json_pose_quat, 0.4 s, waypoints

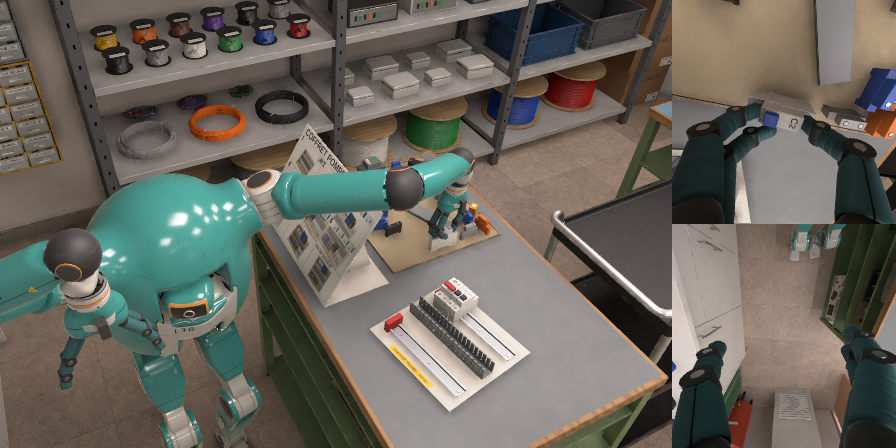R 377 -225 385, 0 0 -100, 0 100 0, 126, tips 0 -75 146, 12 74 147, -12 74 147. L 213 698 71, 0 0 -100, -3 100 0, 31, tips 0 25 145, 12 -31 147, -12 -15 144. Base. Camera 1054 -276 1215, -60 43 -67, 56 83 2
{"right": {"position": [0.377, -0.225, 0.385], "rotation": [0.001, 0.000, 1.000, 0.000], "gripper": 0.126, "thumb": [0.000, -0.075, 0.146], "index": [0.012, 0.074, 0.147], "middle": [-0.012, 0.074, 0.147]}, "left": {"position": [0.213, 0.698, 0.071], "rotation": [0.000, -0.015, 1.000, -0.001], "gripper": 0.031, "thumb": [0.000, 0.025, 0.145], "index": [0.012, -0.031, 0.147], "middle": [-0.012, -0.015, 0.144]}, "base": [0.000, 0.000, 0.000]}

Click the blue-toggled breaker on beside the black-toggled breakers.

{"left": {"position": [0.330, 0.640, 0.152], "rotation": [-0.004, -0.072, 0.997, -0.002], "gripper": 0.016, "thumb": [0.000, 0.013, 0.141], "index": [0.012, -0.012, 0.143], "middle": [-0.012, -0.015, 0.143]}}
